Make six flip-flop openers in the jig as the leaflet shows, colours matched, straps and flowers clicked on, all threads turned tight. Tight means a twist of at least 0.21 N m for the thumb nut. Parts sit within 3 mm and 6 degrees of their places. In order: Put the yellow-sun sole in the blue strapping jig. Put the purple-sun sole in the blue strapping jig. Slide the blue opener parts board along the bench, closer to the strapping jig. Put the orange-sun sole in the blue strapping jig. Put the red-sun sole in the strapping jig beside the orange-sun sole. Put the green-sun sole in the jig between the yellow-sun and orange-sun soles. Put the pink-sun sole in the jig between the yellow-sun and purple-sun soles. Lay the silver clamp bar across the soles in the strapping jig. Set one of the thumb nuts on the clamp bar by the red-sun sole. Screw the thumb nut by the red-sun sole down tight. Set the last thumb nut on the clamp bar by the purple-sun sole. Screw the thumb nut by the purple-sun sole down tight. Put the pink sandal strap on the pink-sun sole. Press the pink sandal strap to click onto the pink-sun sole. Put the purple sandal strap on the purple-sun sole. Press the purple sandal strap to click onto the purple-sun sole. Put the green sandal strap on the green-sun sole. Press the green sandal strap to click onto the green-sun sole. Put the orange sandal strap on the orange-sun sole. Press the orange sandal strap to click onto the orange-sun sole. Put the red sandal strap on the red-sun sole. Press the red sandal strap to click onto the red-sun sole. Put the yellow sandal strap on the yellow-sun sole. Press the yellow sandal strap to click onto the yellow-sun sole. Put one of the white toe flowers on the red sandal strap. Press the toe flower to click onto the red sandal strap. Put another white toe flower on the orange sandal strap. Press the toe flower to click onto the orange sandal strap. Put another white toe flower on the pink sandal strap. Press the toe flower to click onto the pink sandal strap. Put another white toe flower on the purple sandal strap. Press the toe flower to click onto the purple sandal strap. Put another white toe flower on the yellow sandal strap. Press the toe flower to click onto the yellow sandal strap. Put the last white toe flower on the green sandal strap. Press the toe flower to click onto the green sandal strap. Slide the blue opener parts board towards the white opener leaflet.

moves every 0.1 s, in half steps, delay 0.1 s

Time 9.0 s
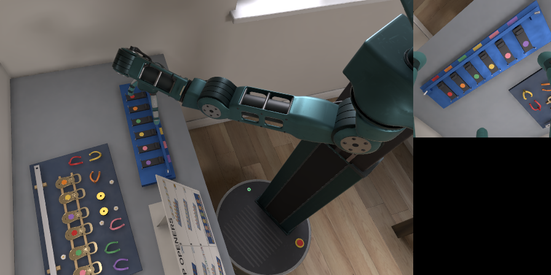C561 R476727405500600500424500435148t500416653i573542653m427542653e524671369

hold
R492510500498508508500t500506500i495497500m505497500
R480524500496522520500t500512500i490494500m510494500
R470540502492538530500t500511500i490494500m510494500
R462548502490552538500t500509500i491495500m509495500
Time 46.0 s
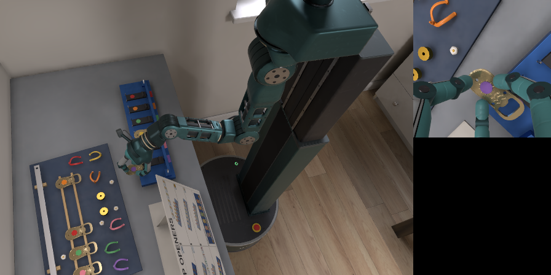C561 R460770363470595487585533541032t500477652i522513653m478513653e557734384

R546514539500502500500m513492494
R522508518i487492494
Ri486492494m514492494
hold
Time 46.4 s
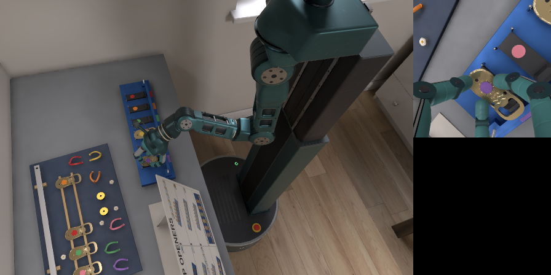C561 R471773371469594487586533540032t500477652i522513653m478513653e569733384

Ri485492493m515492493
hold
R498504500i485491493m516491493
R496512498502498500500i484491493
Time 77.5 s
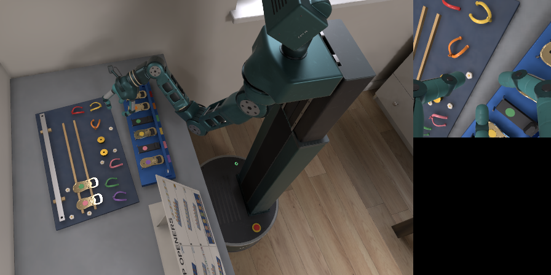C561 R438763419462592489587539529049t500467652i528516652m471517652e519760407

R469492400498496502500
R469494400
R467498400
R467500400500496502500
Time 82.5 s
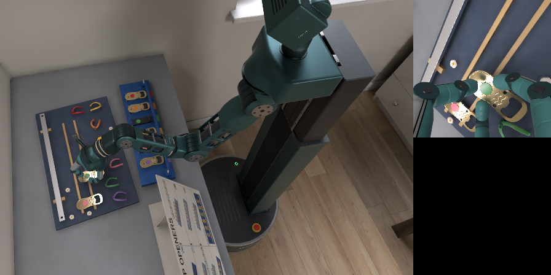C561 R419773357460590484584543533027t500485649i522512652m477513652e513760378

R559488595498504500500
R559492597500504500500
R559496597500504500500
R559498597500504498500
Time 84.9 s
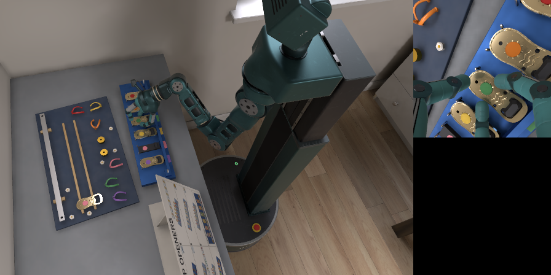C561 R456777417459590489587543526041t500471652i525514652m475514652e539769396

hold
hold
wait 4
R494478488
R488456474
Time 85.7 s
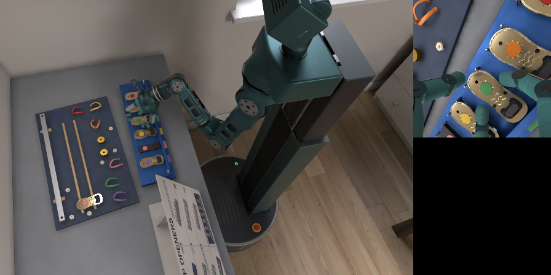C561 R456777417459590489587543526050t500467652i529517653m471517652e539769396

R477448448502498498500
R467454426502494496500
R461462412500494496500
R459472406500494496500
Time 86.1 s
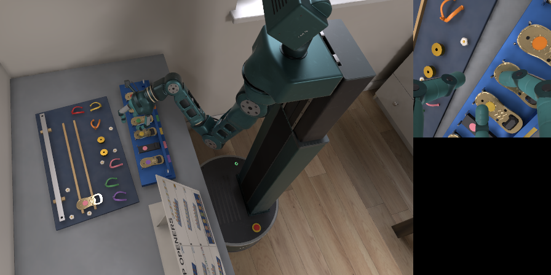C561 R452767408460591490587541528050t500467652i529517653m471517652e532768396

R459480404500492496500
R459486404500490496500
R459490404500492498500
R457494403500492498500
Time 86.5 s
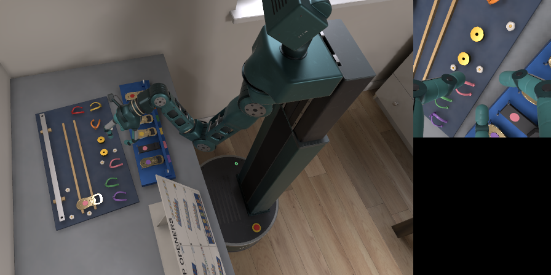C561 R443763388464592488586538533050t500467652i529517653m471517652e523765391

R457496403500492496500
R457498403500490496500
R459502404500490496500
R459506404502492496500
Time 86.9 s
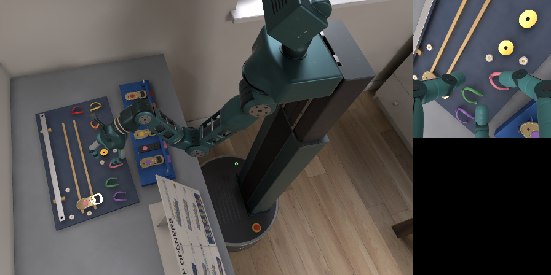C561 R435762367467594486585535539050t500467652i529517653m471517652e515761383

R459512404502492496500
R459516404500492498500
R459524408500492498500
R463530416500492498500
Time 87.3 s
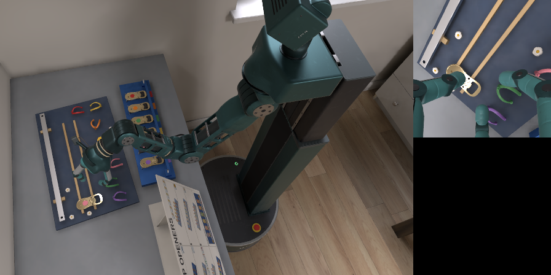C561 R426764347472595486584532544050t500467652i529517653m471517652e508756374

R473536436500494498500
R482538460
R492526482
hold
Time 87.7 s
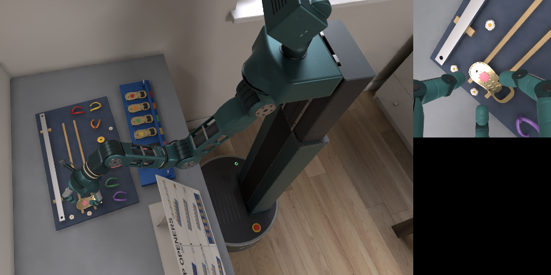C561 R420771332474595485583530548050t500467652i529517653m471517652e505753368

hold
R500500502
hold
hold
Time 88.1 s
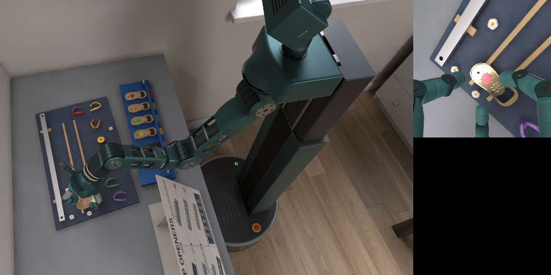C561 R420773332474595485583530547050t500467652i529517653m471517652e505753368

R496516498
R492532494498498500500
R492538494
R494532496
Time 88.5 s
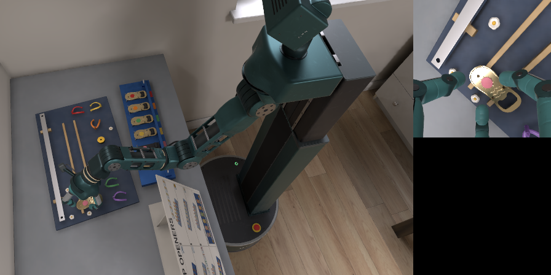C561 R419777331474595484582530548050t500467652i529517653m471517652e506754368

R498520498
R500506500
hold
Rt500502501i497498500m502499501
Rt500507501i492496500m506496501
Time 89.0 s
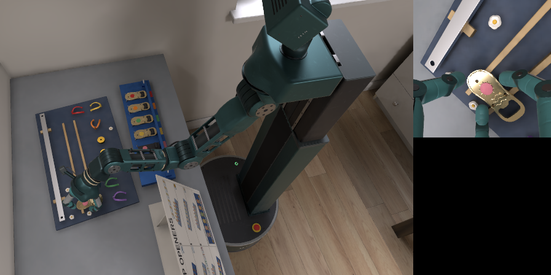C561 R418780331474595484582531548050t500467652i529517653m471517652e506754368

Rt500505500i496498500m504497500
Rt500508497i490494496m510494496
Rt500512495i484491493m515491493
Rt500506498i491495497m509495497
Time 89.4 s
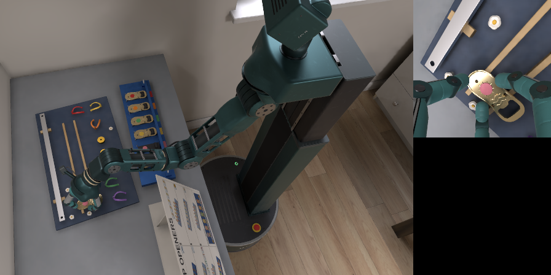C561 R418780331474595484582531548037t500473652i523513652m476514652e506754368

Rt500503499i491495497m509495497
Rt500501500i490494496m510494496
Ri489494495m511494495
Rt500503499i488493495m512493495
Ri487492494m513492494
Rt500503499i486492494m514492494
Rt500503499i485491493m515491493
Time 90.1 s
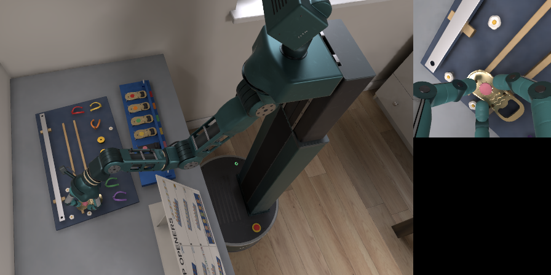C561 R418780331474595484582531548028t500484648i521512652m477513652e506754368

Rt500503499i484491492m516491492
Rt500503499i483490492m517490492
Rt500502499i482489491m518489491
Rt500502498i481489490m519489490
Rt500502498i480488489m520488489
Rt500502499i479488489m521488489
Ri478488488m522487489
Rt500501500m522487488
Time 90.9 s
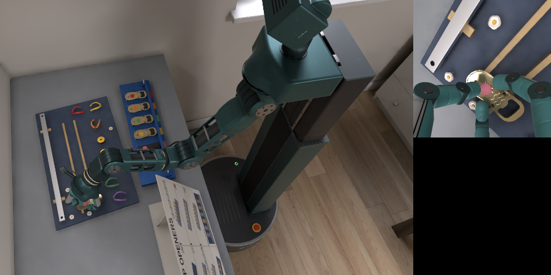C561 R418780331474595484582531548024t500489646i521512652m477513652e506754368

hold
Ri480488489m520488489
Rt500499501i481489490m519489490
Rt500498501m518489491
Rt500498501i482490491m517490491
Rt500498501i483490492m517490492
R500498500t500498501m516491492
R500496500
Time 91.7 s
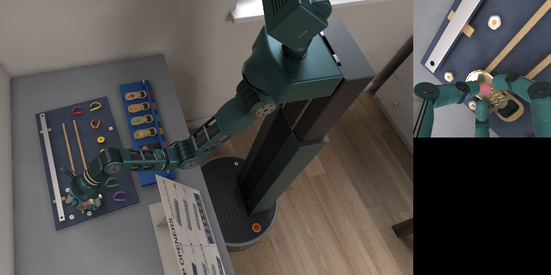C561 R418780331474595484582531548025t500487647i521512652m478513652e506754368

R500494500
R500494500i484491491
hold
hold
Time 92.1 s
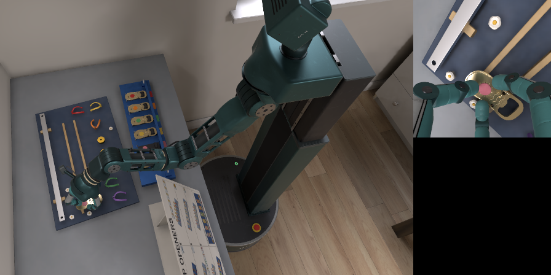C561 R418779331474595484582531548025t500486647i520512652m478513651e506754368

R500498500i485491492
hold
R500498500t500503499i492495497m508496497
R500488500t500491505i513507508m489507508
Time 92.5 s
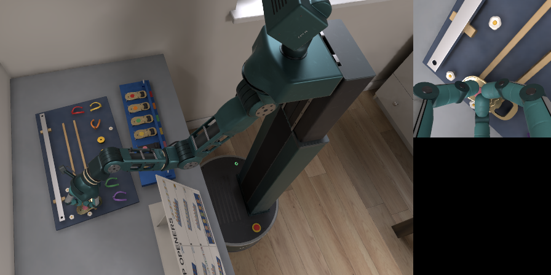C561 R418779331474595484582531548003t500486647i507504645m492505645e506754368

R500474500
R500476500
hold
hold
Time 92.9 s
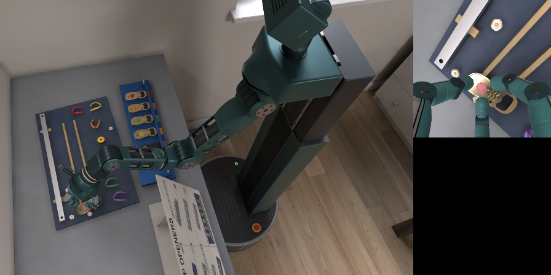C561 R418775331474595484582531548027t500478652i519511652m481511653e505753368

hold
R514488516
R528476534502502498500
R545474557504504494500
R555480569504506492500
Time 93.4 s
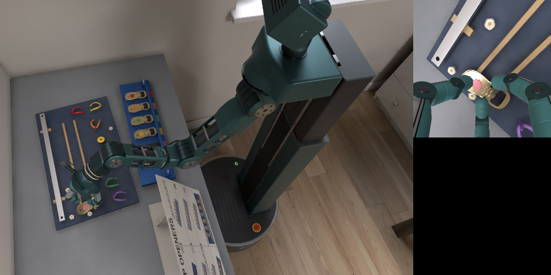C561 R421773334474595485582530548028t500477652i520511653m481511653e506755369

R563488577504506490500
R563492577504506488500
R563496577506508488500
R563498577506508488500
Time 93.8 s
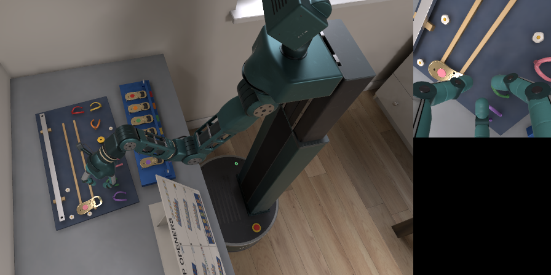C561 R433770350479597488586524545028t500477652i520511653m481511653e511759375

R563500579506508486500
R563502579506506486500
R563504577506506488500
R563508577506508488500
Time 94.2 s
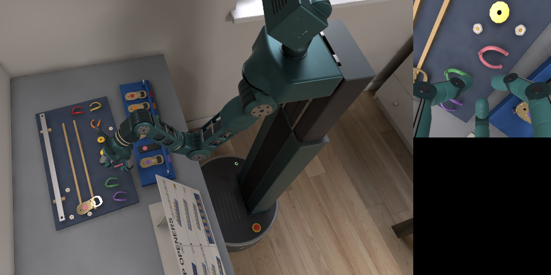C561 R447769366486599493590516541028t500477652i520511653m481511653e517762381

R561510577506508488500
R559514573504506488500
R549520559504506490500
R535522542504504492500
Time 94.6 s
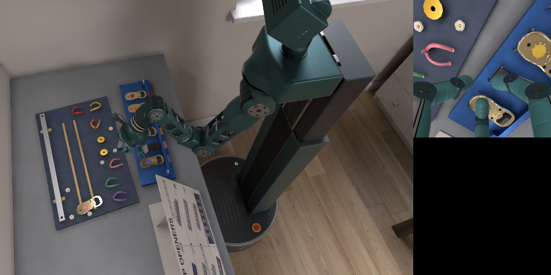C561 R460771382493600496593508536028t500477652i520511653m481511653e523765387

R518516522
hold
hold
hold
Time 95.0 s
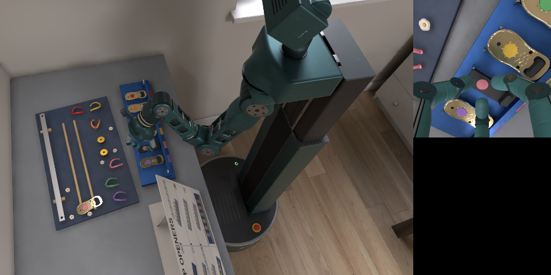C561 R465775387496600498594504535028t500477652i520511653m481511653e527767388

R484486482500492500500t500495500i505503500m495503500
R466472460502484498500t500494500
R447472437506466496500
R435482423510448494500
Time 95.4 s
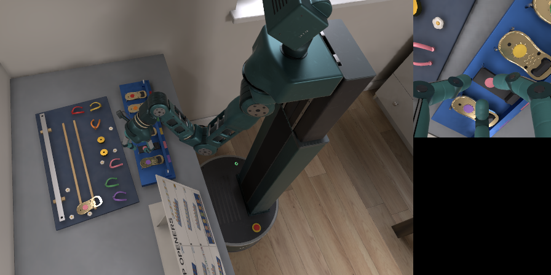C561 R462772384497600499592503540036t500474652i523513653m478513653e522765387

R431488417510438494500
R431490415510434494500
R431494415510432494500
R429498415510432496500
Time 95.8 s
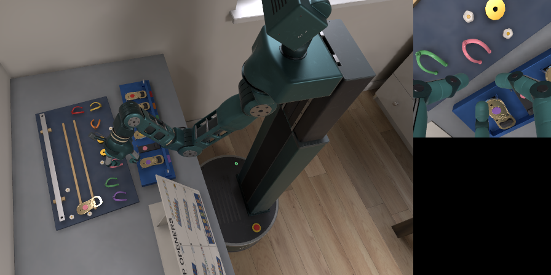C561 R448769367501600506568495574040t500472652i525514653m476514653e506756380

R429502415510432496500
R431504415510430494500
R433508419510434494500
R437512425508438496500
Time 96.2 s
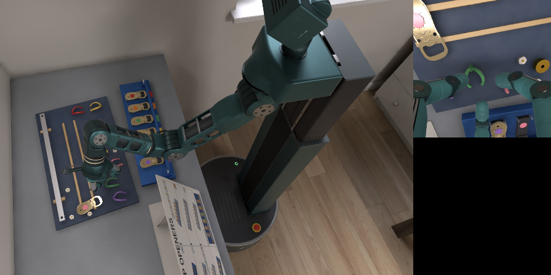C561 R433769350501599515523485596040t500472652i525514653m476514653e492742370

R447518437506450498500
R459522449504462498500
R474520472502478500500
R488510490
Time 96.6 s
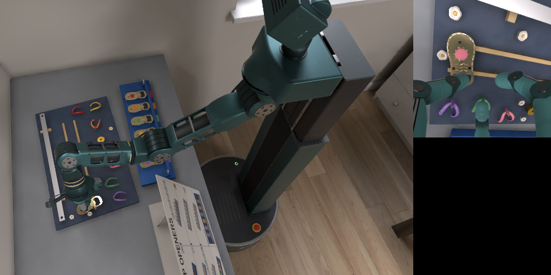C561 R422772336498598521487479597040t500472652i525514653m476514653e482725361

hold
hold
hold
R500500500
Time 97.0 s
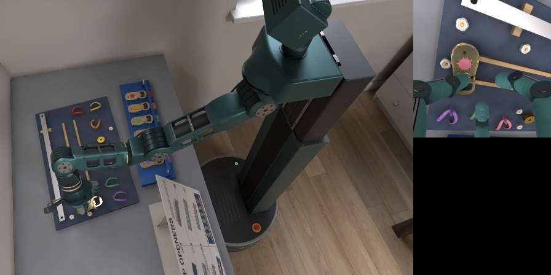C561 R420774335497598521483479596040t500472652i525514653m476514653e482723360

R500504500
R502514504
R502524508500498500500
R502526508
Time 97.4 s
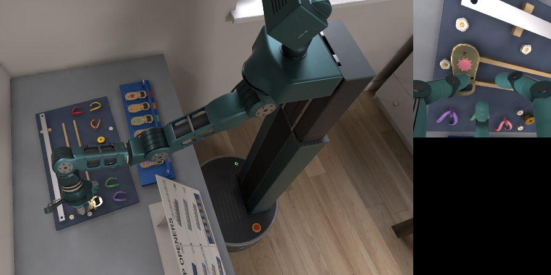C561 R421775335497598521483479596040t500472652i525514653m476514653e482723360

R500522504
R500512500
R500504502
R496502512
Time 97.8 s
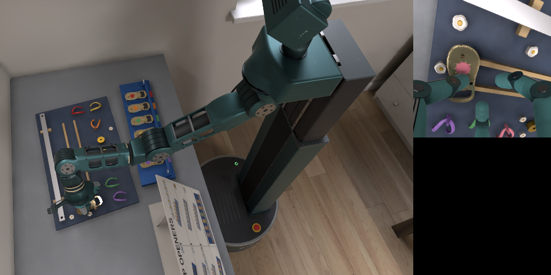C561 R421779336496598520482479596039t500472652i525514653m476514653e482725361

R494502522
R492502528
R492502528
R492502528t500499501
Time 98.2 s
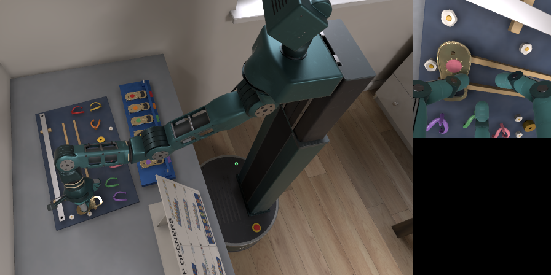C561 R420779339496598520482480596039t500472652i525514653m476514653e482725363

R492502526
R492500524
R492498522
hold
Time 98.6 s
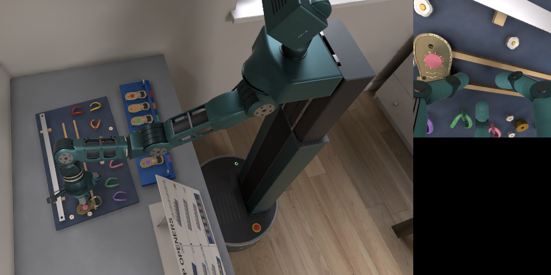C561 R418779345496598520482479596040t500471653i525514653m476514653e481724366

R498496504
R500488500
R500476498
R502470494
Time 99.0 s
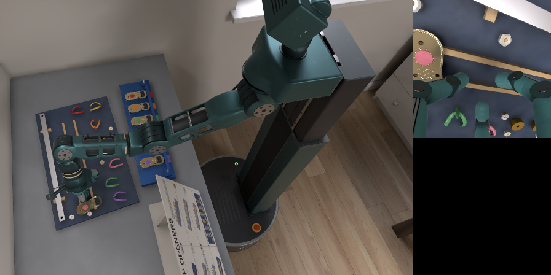C561 R417778347496598520482479596040t500471653i525514653m476514653e480724367

R502472492
R500484496
R500494498
hold
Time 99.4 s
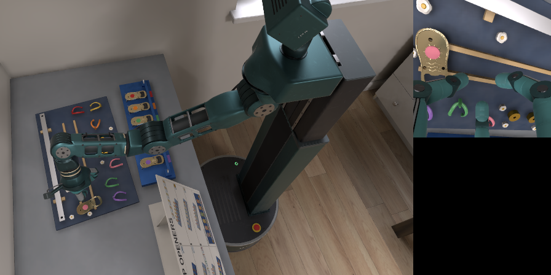C561 R417773345496598520482479596040t500471653i525514653m476514653e480723366

hold
R508492494492514504500t500497500i503502500m497502500
R514484488484532508500t500496500i504502500m495503500
R520486484476548512500i504502500
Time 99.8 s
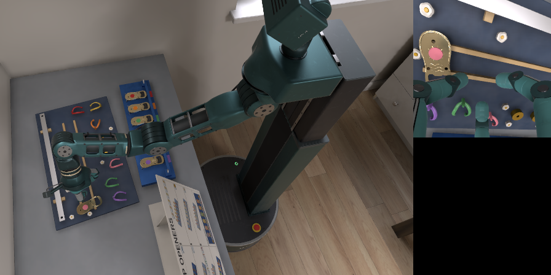C561 R418772344496598517489483598043t500470653i526515653m474515653e481725366

R522492482470558514500
R524500484466562514500
R524502484464564516500
R524504482464564516500
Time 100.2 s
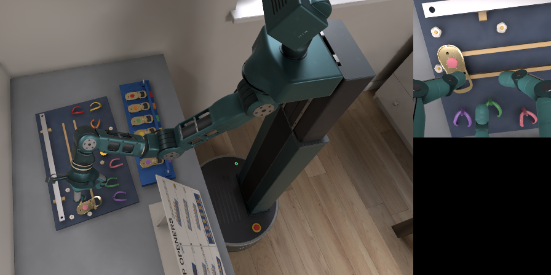C561 R423770340489599498531505595050t500467653i529517653m471517653e491741370

R522504482466564516500
R522508482468564516500
R522512482468562516500
R520516484474548512500
